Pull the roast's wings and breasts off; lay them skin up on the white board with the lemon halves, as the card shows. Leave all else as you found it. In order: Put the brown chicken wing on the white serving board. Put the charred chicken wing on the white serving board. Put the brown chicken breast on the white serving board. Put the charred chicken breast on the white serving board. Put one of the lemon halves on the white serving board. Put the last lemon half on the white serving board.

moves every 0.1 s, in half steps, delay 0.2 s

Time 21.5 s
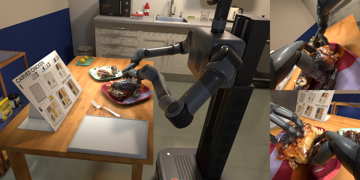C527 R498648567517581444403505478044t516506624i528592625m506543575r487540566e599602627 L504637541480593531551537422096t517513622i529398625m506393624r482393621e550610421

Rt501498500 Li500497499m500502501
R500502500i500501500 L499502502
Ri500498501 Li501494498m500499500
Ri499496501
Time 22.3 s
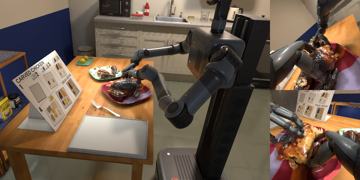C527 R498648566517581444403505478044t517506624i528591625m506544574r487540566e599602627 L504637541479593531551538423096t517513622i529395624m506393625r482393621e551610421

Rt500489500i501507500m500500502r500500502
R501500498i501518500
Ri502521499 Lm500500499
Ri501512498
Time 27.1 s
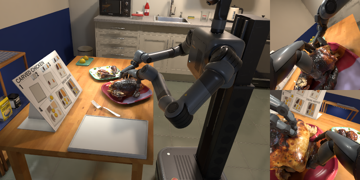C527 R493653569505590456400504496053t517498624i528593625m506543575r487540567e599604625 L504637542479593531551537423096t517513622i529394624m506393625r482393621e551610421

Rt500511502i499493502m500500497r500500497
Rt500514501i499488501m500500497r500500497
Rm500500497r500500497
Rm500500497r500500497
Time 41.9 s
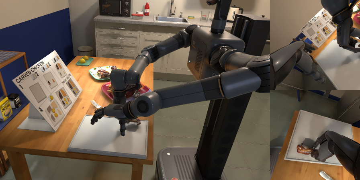C527 R499646457536587534465546419000t517535623i524556624m506545564r486543556e528590542 L482622416474596511587529460096t517513622i529394624m506393625r482393621e595546382

R499508502
R499508502
R502508501
R503508499
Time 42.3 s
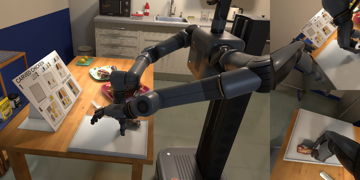C527 R499648457536587534465546419000t517535623i524556624m506545564r486543556e528591542 L482622416474596511587529460096t517513622i529394624m506393625r482393621e595546382

R500498500
Rt504515495
R500498500
hold
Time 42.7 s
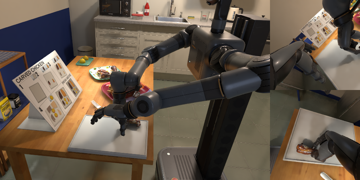C527 R499648457536587534465546419000t517535623i524557624m506545564r486543556e528591542 L482622416474596511587529460096t517513622i529394624m506393625r482393621e595546382

hold
hold
Rt503513496i499488495 Lt500499500i500505501m500502499r500503500
Rt501505499i499495498 Lt500493502i499511501m500507500r501508500
Rt500499500i500501500 Lt500488502i499515501m500512500r501513500
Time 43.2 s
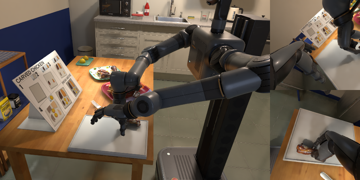C527 R499648457536587534465546419000t516535623i524557624m506545564r486543556e528591542 L482622416474596511587529460096t517512622i529398624m506394624r482395621e595546382

Ri500501500 Lt500485501i499512500m500512500r501513500
Rt500498500i500501500 Lt500488500i499511500m500512500r501513500
Ri500502500 Lt500490500i500504500m500512500r501511500
Rt501496500i501505500m500500501 Lt500495500i500505500m500506500r500505500
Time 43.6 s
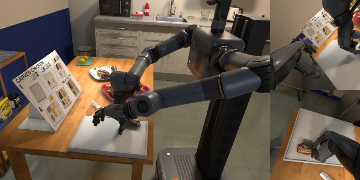C527 R499648457536587534465546419002t516533623i525559625m506545564r486543556e528591542 L482622416474596511587529460070t517497624i527413625m506408625r484410621e595546382

Rt501489500i501511500m500499505r500499504 Lt500495500m500505500r500504500
Rt500485500i501515500m500498507r500499505 Lt500493500i500504500m500501500
Rt500482500i502517500m500499507r500499505 Lt500501500i500501500m500501500r500501500
Rt500482500i502518500m500500506r500499505 Lt500498500i500502500m500502500r500501500
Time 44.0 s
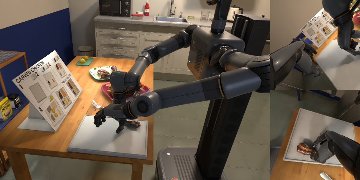C527 R499648457536587534465546419017t517523623i526570625m506544568r487542559e528591542 L482622416474596511587529460057t517490624i527418625m506415625r484417621e595546382

Rt500481500i502525500r500499505 Lt500501500i500499500
Rt500482501i503531499r500499504 Lt500499500
Rt500482499i504538495m500500501 Li500499500
Rt501488498i504538492
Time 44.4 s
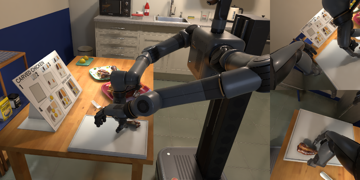C527 R499647457536587533465545418046t516499624i527581626m506544574r487541566e528591542 L482622416474596511587529460055t517489624i527418625m506417625r484417621e594546382

Ri504537488
Ri503532487
Ri503528487
Ri503521489
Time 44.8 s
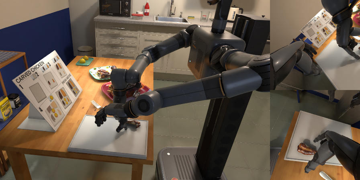C527 R499645457535588531465543417068t517488622i529602625m506543574r487541566e528591543 L483622417473596511587529460055t517489624i527418625m506417625r484417621e594546382

hold
Ri502513492
Ri501511493
R500520500i501510494
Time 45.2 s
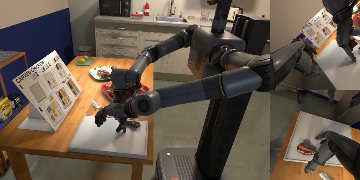C527 R499646457535589530465542416073t517487622i530611621m506543574r487541566e528591544 L483622417473596511587529460055t517489624i527418625m506417625r484417621e594546382

Ri501509495
R500518500i501508496
R502516501i501507496
R501514503i501506497
R502508501i501504498
R502498501i500502499
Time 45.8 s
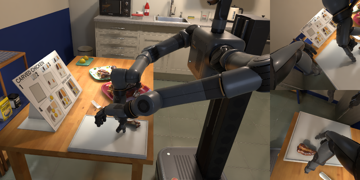C527 R499645457535589530464542417074t517487622i530612621m506543574r487541566e528591544 L482622416474596511587529460055t517489624i527418625m506417625r484417621e595546382

R501482503i500500499
R500464504504500500500i500498501
R494446515499498502500i499494503 L501498503
R489438531494496503500i499493504 L501498510
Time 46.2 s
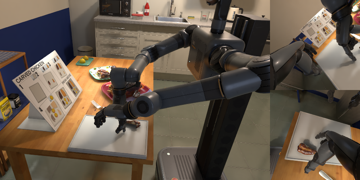C527 R499642457535588533465545418074t517487622i530613620m506543574r487541566e527589544 L482623416474596512587529460055t517489624i527418625m506417625r484417621e595546382

R481440549487494506500 L499502525500498496500
R474444568482492508500 L496504544502496492500
R470454584477492508500 L494502570503494490500
R468468595474490508500 L492502593503492488500
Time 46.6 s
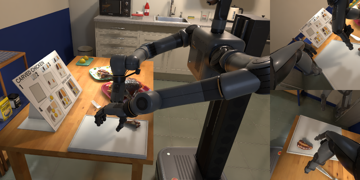C527 R495629467530592526466535413070t517487622i529604624m506543574r487541566e524588557 L482623421477596512588526462055t517489624i527418625m506417625r484418621e593548382

R470482603473488510500 L497504605504490486500
R473492607472488512500e534522612 L499502610505490484500
R478496610473488510500 L503504610505490484500
R484496611473486510500 L506504612505492484500
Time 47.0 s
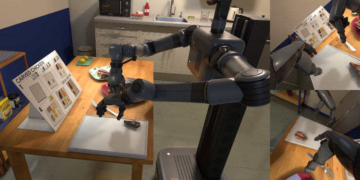C527 R487624491519598506472511405069t517487622i529604624m506543574r487541566e529593582 L481623446488598514594516469055t517489624i527418625m506417625r484418621e585560381

R491498611475486511500 L514504612505492484500
R500498611476486509500 L519504611503492483500e429552531
R507498611477486508500 L526504607502490485500e431546536
R515498610479486509500 L530504608504490486500
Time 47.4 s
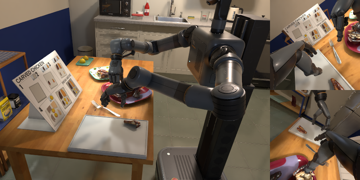C527 R485623511512599491481493402069t517487622i529604624m506543574r487541566e542597602 L484624467498599516597506475055t517489624i527418625m506417625r484418621e571573385

R523498608482484508500 L537504607505492484500
R530498608483484509500 L542504603505492484500
R534500605484486507500 L546504601504492486500
R538502603484486507500 L548502600504492486500e442532561
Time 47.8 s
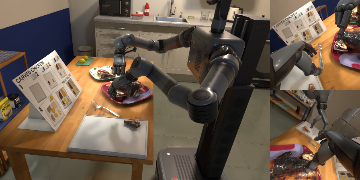C527 R490622537505597476494476403069t517487622i529604624m506543574r487541566e558598617 L493625492509598519598494483055t517489624i527418625m506417625r484418621e557584395

R537502591487486506500 L551504599504492486500e445530567
R534502577490488506500 L553504596504492486500e450528570
R525502556494492503500 L549504586504492486500e458524568
R517504535496496500500 L545502574503494488500
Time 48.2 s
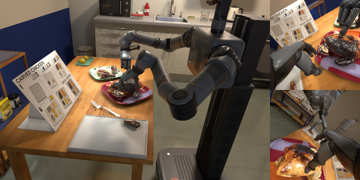C527 R497622555501594467504467406069t517487622i529603624m506543574r487541566e572597625 L504626513518596523598484489055t517489624i527418625m506417625r484418621e545591410

R506502517498498499500 L533502554502496492500
R501502505 L521502535503498495500
R500500500 L511502518
L504500505
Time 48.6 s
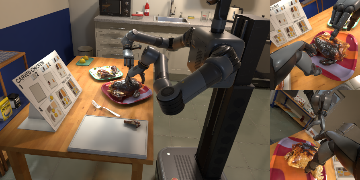C527 R499623559501594466506466406069t517487622i529603624m506543574r487541566e576597626 L511626524522594525597479491055t517489624i527418625m506417625r484418621e539594420

L502500501500500500500
hold
hold
Rm500500503r500500501
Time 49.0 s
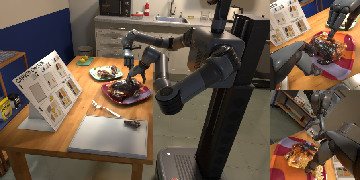C527 R499623558502594466506466406069t517487622i529603624m506543574r487541566e576597626 L511627525523594525597479491055t517489624i527418625m506417625r484418621e539594421

Rm500503518r500498510
Ri500502499m500517538r500507535
Ri500503499m500549544r498533551
Rm500559529r495560541
Rr496553519
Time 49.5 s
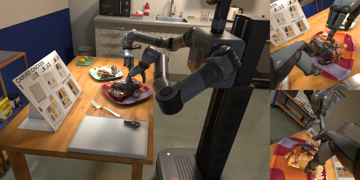C527 R499623558502594466506466406078t517487622i529603625m506562615r487548603e576597626 L511627525523594525597479491055t517489624i527418625m506417625r484418621e539594421

Rm500521500r497533502
Rr499515498
hold
R500510500 L500506500
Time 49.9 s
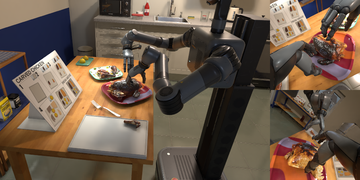C527 R499623558502594466506466406096t517487622i529606623m506606625r483602622e576597626 L511627525523594525597479491055t517489624i527418625m506417625r484418621e539594421

R501524498500498500500 L499518502
R501540498 L498536508500498500500
R501550498500496500500 L497552512
R500548500 L499562513500498500500
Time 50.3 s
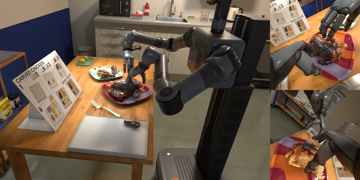C527 R499627558502594466507466406096t517487622i529606623m506607625r482606621e576599625 L511631525523594525597479492055t517489624i527418625m506417625r484418621e540596422

R500540500 L499566513500498500500
R500530500 L498560511e507518508
R501524498 L499548509
R501516498 L500534504500498500500
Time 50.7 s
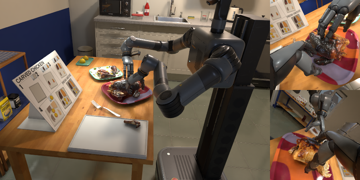C527 R499636558503594466508466406096t517487622i529606623m506607625r482606621e576602623 L510644528523594525597478493055t517489624i527418625m506417625r484418621e541601424

R502516501m500497501 L500526504
Rm500495501 L498520503
Rm500494502 L498512503
Rm500493502 L499506502i500499500
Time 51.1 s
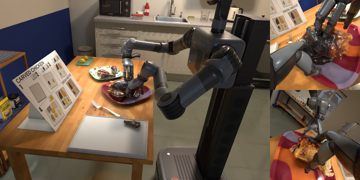C527 R499637558502593465508465407096t517487622i529607623m506612623r482608621e576603623 L510650529522594525597478494055t517489624i527418625m506417625r484418621e543603425

Ri500499501m500492503
Rm500491503
Ri500498501m500490503 Lr500499501
Lt500499500i500501500m500502500r500501501
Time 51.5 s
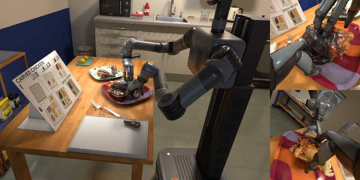C527 R499637558502593464508464407096t517487622i529607623m506611624r482608621e576603623 L510650529522594526598479494055t517489624i527418625m506417625r484418621e543604425

Rm500489502r500499501 Lt500496500i500505500m500505500r500505500
Rm500489502 Lm500505500
Rm500488502 Lt500496500i500505500m500505500r500505500
Rm500488502r500499500 Lt500496500i500505500m500505500r500505500
Rm500487502 Lt500496500i499506500m500505500
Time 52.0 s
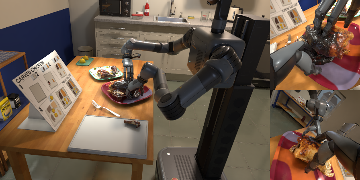C527 R499637558502593464508464407096t517487622i529606624m506610624r482607621e576603623 L510651529522594525598479494046t517485624i526423625m506423625r485422621e543604425

Rm500487503 Lt500496500i499506500m500505500r500505500
Rm500486503 Lt500495500i499506500m500505500r500505500
Lt500495500i499506500m500501500r500505500
Rm500485503 Lt500495500i500501500r500505500
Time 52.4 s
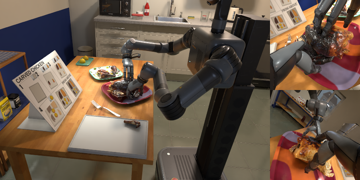C527 R499637558502593464508464407096t517487622i529606624m506610624r482607621e576603623 L510651529522594525597478494035t517480624i526430625m506428625r485428621e543604425

Lt500495500r500505500
Ri500501500m500484503 Lt499495500r500505500
Lt499495500r500505500
Rm500483502 Lt500495500r500505500
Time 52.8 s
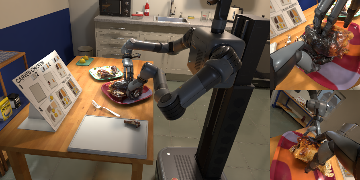C527 R499637558502593463508463407096t517487622i529606624m506609624r482607621e576603623 L510651529523594525597478494028t517474624i526430625m506428625r486435621e543604425

Lt500495500r500505500
Rm500483502 Lt500494500r500505500
Rm500483502 Lt500495500r500505500
Rm500483502 Lt500495500r501506500
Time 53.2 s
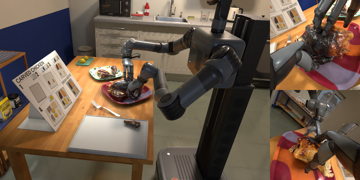C527 R499637557502593463508463407096t517487622i529605624m506609624r482606621e576603623 L510651529523594525597478494023t517468624i526430625m506428625r486440621e543604425

Ri500502499m500482502 Lt500495500r501506500
Lt501491497i499507498m500503499r499494499
Lt502482493i499513497m500506498r499491499
Ri500503499m500482503 Lt503474488i499518495m500509497r499492500
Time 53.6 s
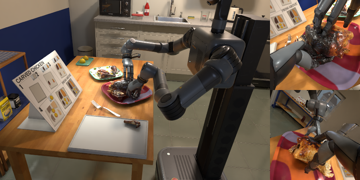C527 R499637557502593463508463407096t517487622i529604624m506608624r482606621e576603623 L511651529523594525597478494018t517464624i526431625m506428625r487444621e543604425

Ri500504499 Lr500499500
Lt504475487i498520493m500510497r500499500
Ri500501500m500481503r500501500 Lt504474486i498522492m500511496
Lt505473486i498524491m500512496r500500499
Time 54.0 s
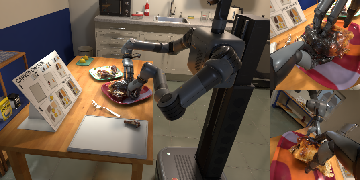C527 R499637557502593463508463407096t517487622i529606623m506609624r482607621e576603623 L511651529523594525597477494010t517457621i525432625m506429625r486436621e543604425

Rm500480502 L496500502501500503500t504474486r500501500
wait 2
Rm500480502 L499498502
L499496502
Rm500479502 L499492502
L498488499
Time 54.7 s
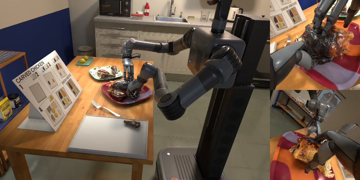C527 R499637557502593463509463407096t517487622i529607623m506608624r482608621e576603623 L510651529524594525597477494009t517457621i525433625m506430625r486436621e543604425

L499484497
L499482497t504476487m500512495
R502518501508500498500 L502482492
R502518501 L505480484
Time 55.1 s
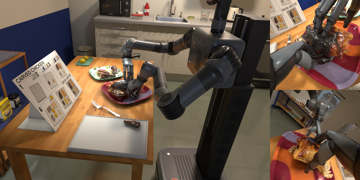C527 R499637558502593462508462408096t517487622i529607623m506606624r482608621e577603623 L511649529524594525597477494005t516454620i525435624m506431624r486437621e542603425

Rm500481502 L505490475t506478489m500511496r500501500
L507494476t505485494i499517494m500508498
L506488478t505487495i499515495m500507499
Rm500482502 L505480480t505486494m500506498e503484479
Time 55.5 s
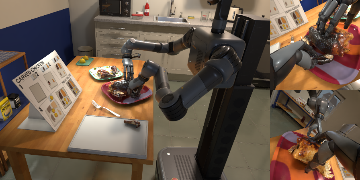C527 R499637557502593463508463408096t517487622i529607623m506606624r482608621e576603622 L512645524522594526598479494005t516456621i525436624m506434623r486437621e544602421

Rm500483502 L503478483t505484493
L502480492
L499488497
hold
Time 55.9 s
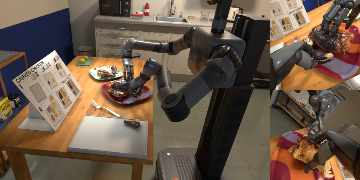C527 R499637557502593463509463408096t517487622i529607623m506606624r482608621e576603622 L513641521522594526598479494005t516457621i525437624m506434623r486438621e545599417

L497500501
Rm500484503
hold
hold
hold
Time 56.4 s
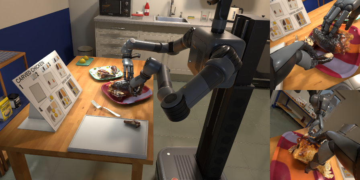C527 R499637557502593463509463408096t517487622i529607623m506606625r482608621e576603622 L513640521522594526598479494005t516457621i525437624m506434623r486438621e544599417

L496502500
hold
L497502501
hold
Rm500484502
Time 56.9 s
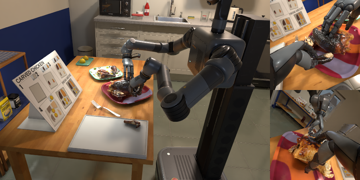C527 R499637558502593463509463408096t517487622i529607623m506607625r482608621e576603622 L513641521522594526598479494005t516457621i525437624m506434623r486438621e544599417

R501514503t500504501i499493502m500494501r500495500 L497498498
R501510503m500498500 L492490493498504499500
R499502502505500499500t499504501m500499500r500496500 L485478482498508496500t505485494
R500492500503498499500t499505502r500500499 L476466465496514495500
R498482499498496499500t500510502i500495501m500497500r500499500 L469460450495520493500
R494476499494494499500t500510502i500495501m500497500r500499500 L464460435493526492500
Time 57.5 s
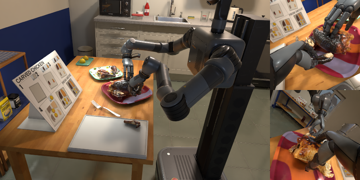C527 R499637558502593463508463407096t517491623i529602625m506607624r482603621e576603623 L511637518525594523597477490005t516457621i525437624m506434623r486438621e544595414

R489480498489490496500t500509502r500498501 L458468425493530492500t505481492i499517494m500506498
R482488499483484493500t500493498i500502499r500498500 L457482419493532489500t506478489i499519492m500507497
R479496500480480491500t500491498r500498500 L456494417491532488500t506475487i498521492m500508497
R477500500478478487500t500498499i500498500m500496500 L457500415491534488500i498521491
